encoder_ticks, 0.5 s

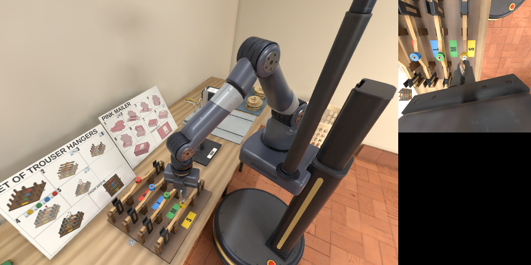R joints -78 51 74 0 54 -44, 164 512 167, -1 0 -100, -85 -53 0, 5. Torso joints 544. Base. Camera -172 795 776, 55 -58 -60, -71 -70 4
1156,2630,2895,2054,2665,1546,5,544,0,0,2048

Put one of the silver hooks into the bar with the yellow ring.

1155,2644,2899,2053,2644,1548,0,544,0,0,2048
